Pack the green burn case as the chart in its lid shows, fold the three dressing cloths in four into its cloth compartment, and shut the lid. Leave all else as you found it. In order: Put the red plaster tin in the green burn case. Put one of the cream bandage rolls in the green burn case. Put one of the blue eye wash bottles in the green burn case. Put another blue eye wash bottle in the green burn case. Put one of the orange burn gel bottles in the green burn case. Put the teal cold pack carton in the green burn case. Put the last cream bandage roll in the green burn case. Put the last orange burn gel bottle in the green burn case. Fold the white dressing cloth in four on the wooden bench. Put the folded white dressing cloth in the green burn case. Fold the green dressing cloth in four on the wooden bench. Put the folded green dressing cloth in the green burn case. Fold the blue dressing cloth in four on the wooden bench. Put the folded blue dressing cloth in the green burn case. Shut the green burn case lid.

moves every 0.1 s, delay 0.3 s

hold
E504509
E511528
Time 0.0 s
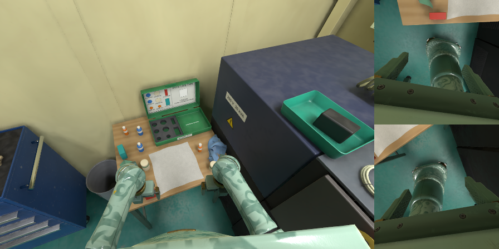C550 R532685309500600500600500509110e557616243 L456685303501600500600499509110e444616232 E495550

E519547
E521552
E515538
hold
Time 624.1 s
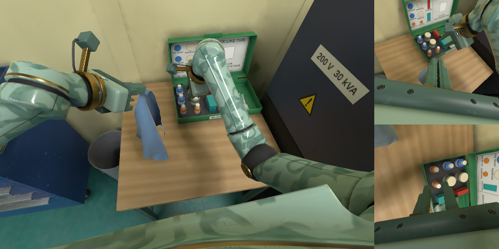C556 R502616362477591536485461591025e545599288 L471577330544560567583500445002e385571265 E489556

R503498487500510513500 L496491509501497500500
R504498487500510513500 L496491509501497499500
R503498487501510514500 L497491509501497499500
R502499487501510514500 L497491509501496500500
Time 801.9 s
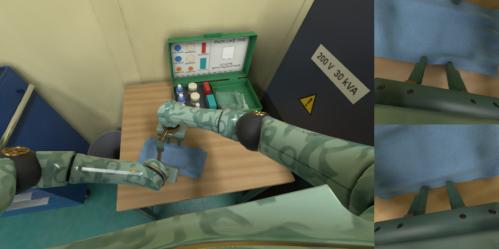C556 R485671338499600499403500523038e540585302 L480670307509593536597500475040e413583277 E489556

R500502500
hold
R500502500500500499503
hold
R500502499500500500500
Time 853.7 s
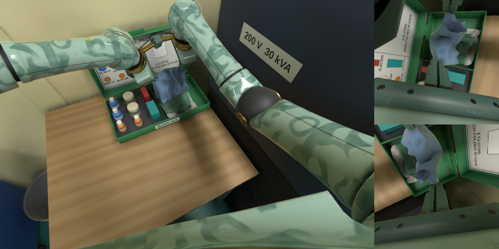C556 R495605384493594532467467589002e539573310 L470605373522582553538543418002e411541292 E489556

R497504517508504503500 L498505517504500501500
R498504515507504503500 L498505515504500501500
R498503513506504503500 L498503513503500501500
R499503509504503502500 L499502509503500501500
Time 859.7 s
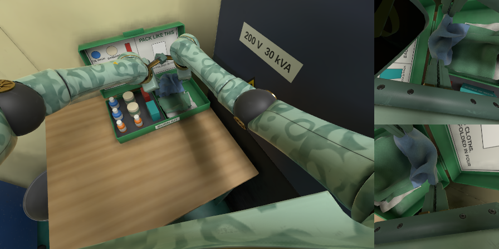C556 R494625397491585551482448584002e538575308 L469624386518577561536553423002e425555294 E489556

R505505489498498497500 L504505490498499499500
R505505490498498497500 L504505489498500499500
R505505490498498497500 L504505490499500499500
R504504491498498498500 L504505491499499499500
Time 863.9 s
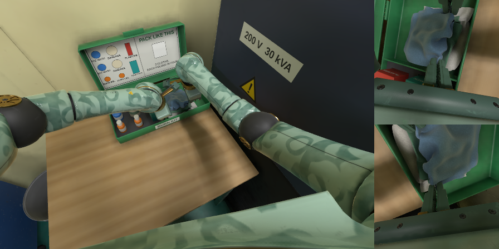C556 R504641375503597524464479591004e542585302 L479640365517584552539542418004e423561292 E489556

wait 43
R501499500500500500505 L500499500500500500505
hold
R500499499500500500506 L501499499500500500503
R500499498
R500499498500500500504 L501499498500500500504
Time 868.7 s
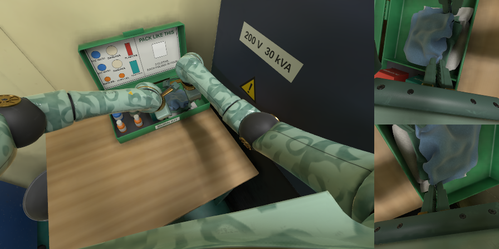C556 R504641375503597524464479591006e542585302 L479640365517584551539542418009e423561292 E489556

R501499499
R500499499 L500498499500500500503
R500498499 L500498499
R500498498 L501498498
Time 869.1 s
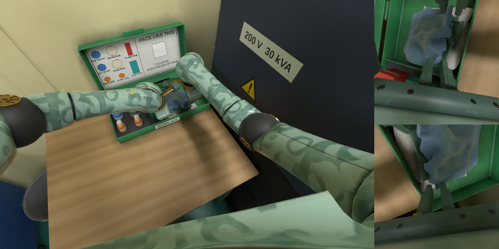C556 R504640375503597524464479591016e542586302 L480640364517584551540542418016e423561292 E489556

R501497498 L501497498
R502496497500500500503 L501496498
R502494497 L501494497
R502493496 L502493496
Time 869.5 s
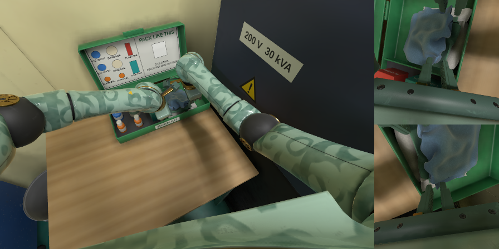C556 R504640375503597524464479591016e543586301 L480640364517584551539542418019e422561292 E489556

R502492495 L502492496
R502492495 L501491495
R502490494501500500500 L501490494
R501488493501499501500 L501488492499501499500e493489501
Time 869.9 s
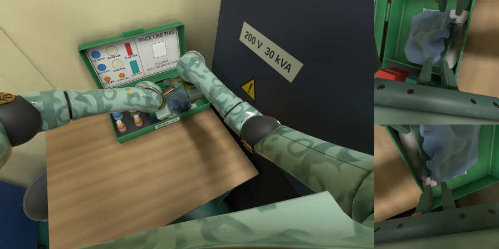C556 R505638374503597524464478591019e544587301 L480638363517584551540542418019e421560292 E489556

R500485490502498502500 L501486490
R500483489502498502500 L499484489498501498500
R500482488502498502500 L498482487497501498500
R499481487503497503500 L498481487497501497500
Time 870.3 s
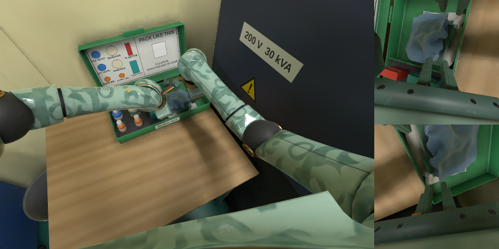C556 R505634371502597525464477590019e545590299 L481634360518584551539541418019e419557292 E489556

R499483488503497503500 L499482488497501497500
R499485489502498503500 L499485489
R499489492501499502500 L499489491498501499500
R499492495501499501500 L499493494
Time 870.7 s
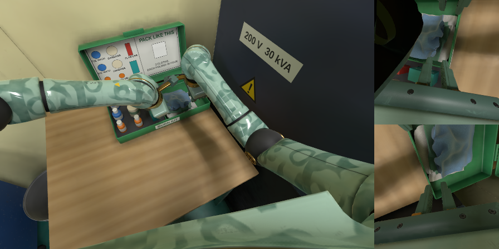C556 R505626366496596529461472588019e548595294 L480626355522585548540537416019e412551291 E489556

R499496497 L500496497
L500498499
hold
hold
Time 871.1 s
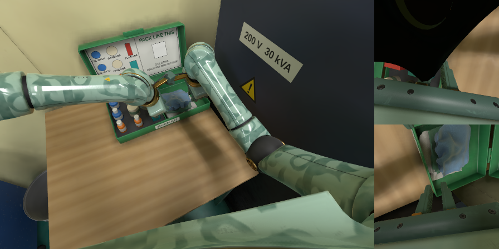C556 R505622363494595531460469586019e548596292 L480622352524586546539534415019e409549291 E489556

R500499500500501501500 L498498499
R499499500499503501500 L497496497
R498499500499505502500 L494494494
R497498500499507502500 L492492492499500500500
R497498500499509503500 L489491491
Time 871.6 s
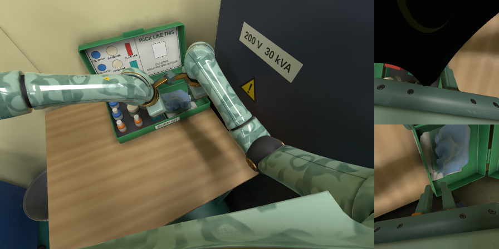C556 R505621363493595531461469586019e547596292 L479621352524586545539534415019e409548290 E489556

R496498500499510503500 L488490489498499500500
R496498500499511503500 L487489488
R496498500499511503500 L487488489499500501500
R496498501499511504500 L487489489499500501500
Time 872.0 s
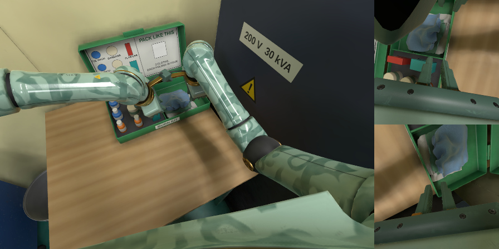C556 R503621363493595530470469590019e545596292 L476618349524586545539534415019e405546289 E489556

R496499501498511504505 L487489489499500500503
R496499501498512504500 L487489488498500500500
R495500502498513504505 L487489488498499501503
R495501503499514504500 L487490488499498501500
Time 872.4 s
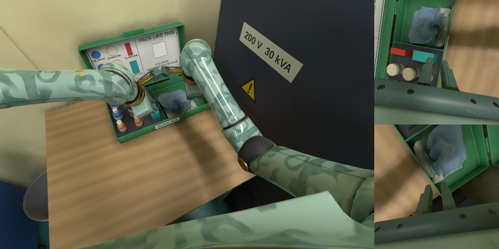C556 R502620363493595529486470594019e542595291 L470614344523587544540533414019e399542286 E489556

R495502503499514504504 L487492488499498501505e489489492
R495503504498515504500 L486492487498497501500
R494503504498515505504 L486492487498496501504
R494504504498516505500 L486493486498496501500
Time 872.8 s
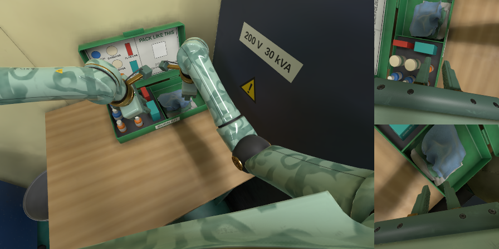C556 R500621364493596528506472596029e538594291 L465609340521588542541531414025e393539282 E489556

R495503504498516505505 L486494486498496501504
R495503504498515505500 L486494486498496501500
R495503504498515505504 L486494486498496501505
R495504504498516505500 L486494486498496501500
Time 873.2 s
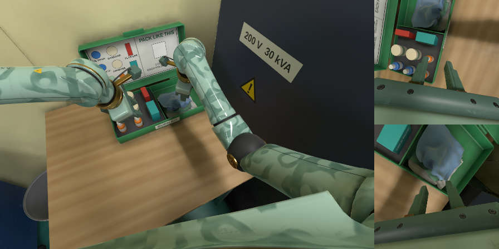C556 R498623366493596527529476593037e535593292 L459606334518589541545530416034e388535278 E489556

R494503504498516505505 L486493486499496501504
R494503504498515504500 L486493486499496501500
R495503505498515504505 L486494486498495502505
R495505504499515505500 L486494487498495502500
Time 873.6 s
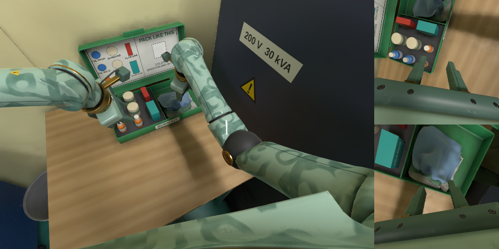C556 R495625368492596525553483583051e531590293 L452604328514590540550528418047e383532273 E489556

R495506504499515505504 L486493487498496501504
R496508504498514504500 L486493486498496501500
R497509505498513504505 L486493486498496501504
R498511504499513504500 L486494486498496501500
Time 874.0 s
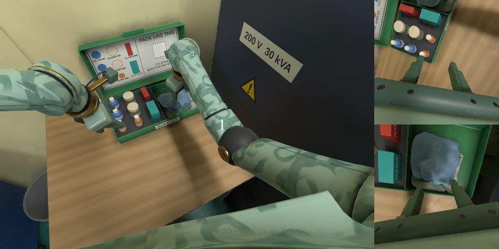C556 R493626370491597524569488571056e529588294 L447601323510591539554528421052e380530269 E489556

R498512504499513504500 L486494486498496501500
R498511503499511504500 L488494487498496501500
R498508503499509503500 L490495489499497501500
R499506502499507502500 L492497493499497501500
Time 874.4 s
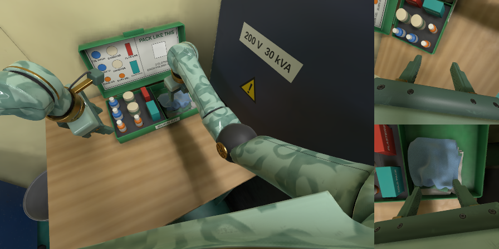C556 R492630372490597524582495556065e528587295 L441599317507592537558526423060e376528263 E489556

R499504502499505502500 L495498495
L498499497
hold
hold
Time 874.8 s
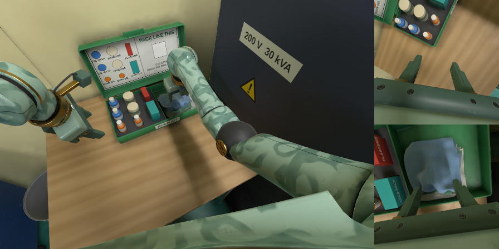C556 R491634374489597523590499544065e528585296 L436597313504593536562526426060e373526259 E489556

hold
R500501499500500500497 L500499500
R500502499500500500493
R500504498
R500505498
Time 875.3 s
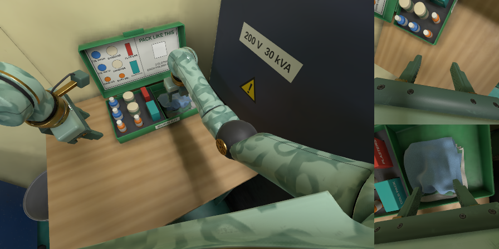C556 R491635374489597523591500542065e528585296 L436597312504593536562526426060e373526258 E489556

R499507498
R499507498
R500508497
R501507497500500500505
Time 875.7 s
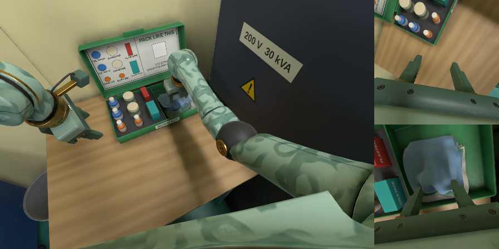C556 R491636373489597523591500542058e528586296 L436596312504593536562526426060e373526258 E489556

R501506497
R501505498501500500503
R501505498
R501505497500500500505
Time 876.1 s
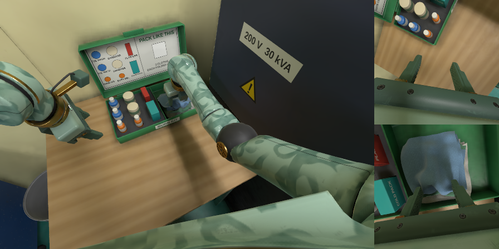C556 R490640372489597523591500542063e529587295 L436596312504593536562526426060e373526258 E489556

R502505497
R502504497500500500504
R502503498
R501503497500500500504
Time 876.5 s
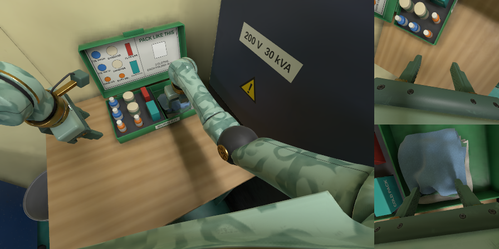C556 R491642371489597523591500542071e529588294 L436596312504593536562526426060e373526258 E489556

R502503497
R502503497500500500505
R502503497e505504499
R502503497
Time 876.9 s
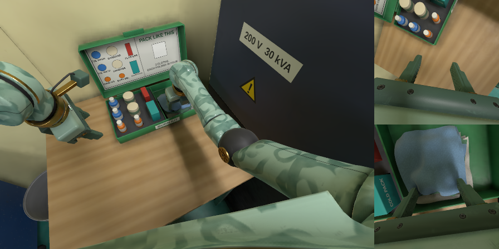C556 R491644371489597524591500542079e530589293 L436596312504593536562526426060e373526258 E489556

R502502497
R502502498
R501501498
R501501499
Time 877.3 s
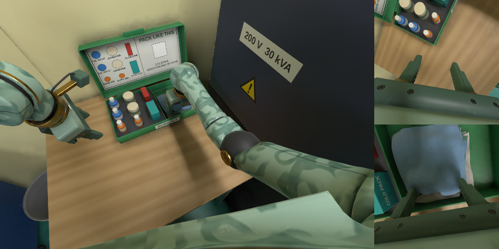C556 R492645369489597524591500542084e531591292 L436596312504593536562526426060e373526258 E489556

hold
hold
hold
hold
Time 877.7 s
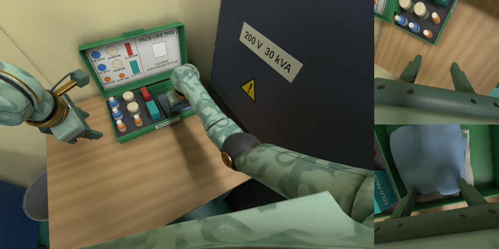C556 R493646369489597524591500542084e531591292 L436596312504593536562526426060e373526258 E489556

R500499499500500500503
R500500499
hold
R501500500
R502500500500500500505
R502501499
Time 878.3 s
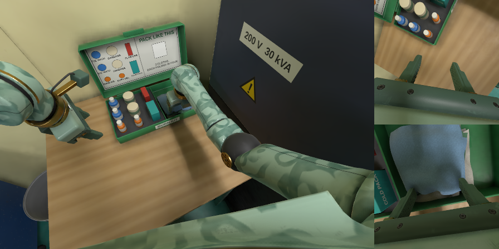C556 R493646369489597524591500542087e531591292 L436596312504593536562526426060e373526258 E489556

R502502499500500500503
hold
R501501500500500500503
R502501499
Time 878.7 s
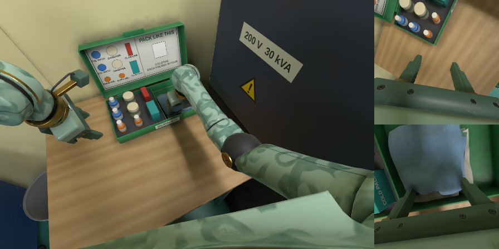C556 R493647369489597523591500542095e532592291 L436596312504593536562526426060e373526258 E489556

R502502499
R502502499
hold
hold
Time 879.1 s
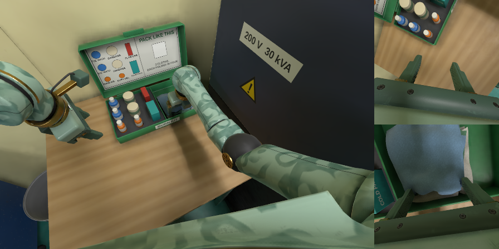C556 R494647369489597523591500542098e532592291 L436596312504593536562526426060e373526258 E489556

R500500500
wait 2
R501499499
R501497499
R500495500
